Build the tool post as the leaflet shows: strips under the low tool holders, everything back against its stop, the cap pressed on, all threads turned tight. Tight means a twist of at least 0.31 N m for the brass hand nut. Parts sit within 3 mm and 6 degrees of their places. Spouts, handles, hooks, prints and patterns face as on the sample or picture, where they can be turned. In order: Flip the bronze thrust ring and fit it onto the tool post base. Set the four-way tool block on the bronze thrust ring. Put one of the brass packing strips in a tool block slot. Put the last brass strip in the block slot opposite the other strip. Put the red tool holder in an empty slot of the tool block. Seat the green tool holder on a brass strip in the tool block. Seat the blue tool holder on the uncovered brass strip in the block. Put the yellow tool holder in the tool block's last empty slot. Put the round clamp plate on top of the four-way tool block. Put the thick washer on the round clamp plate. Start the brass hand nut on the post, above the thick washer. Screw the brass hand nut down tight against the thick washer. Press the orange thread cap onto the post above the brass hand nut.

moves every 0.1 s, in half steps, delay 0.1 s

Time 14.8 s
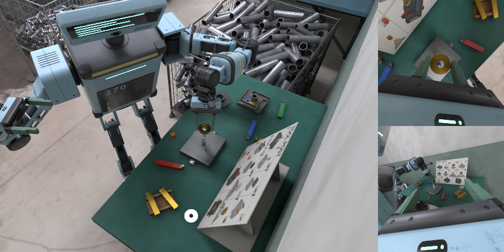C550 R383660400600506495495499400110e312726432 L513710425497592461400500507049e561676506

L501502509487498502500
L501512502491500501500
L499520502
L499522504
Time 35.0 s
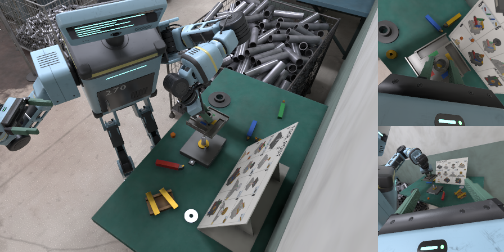C550 R383660399600506495495499400110e312726432 L517700431557582507515499401034e540634478

L493530496e494518479
L498518501e495510488
L497502503501500498500e494500494
Le494494498
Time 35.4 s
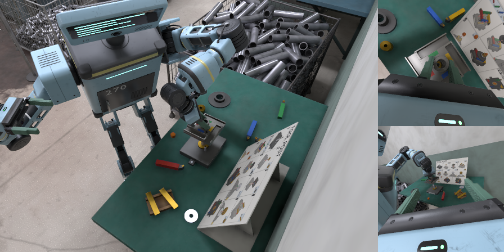C550 R383660399600506495495499400110e312726432 L515707429556582509519498402034e538637473

L496490501
hold
hold
L498492501
L496498501501498498500
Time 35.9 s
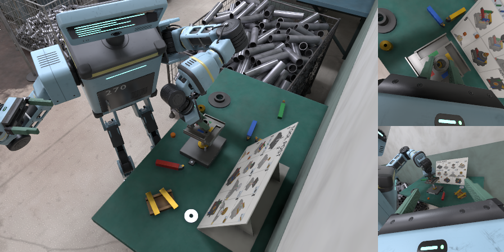C550 R383660399600506495495499400110e312726432 L515708429556582510519498402034e538637473

L496510501
L496520501
L498528501
L498532501
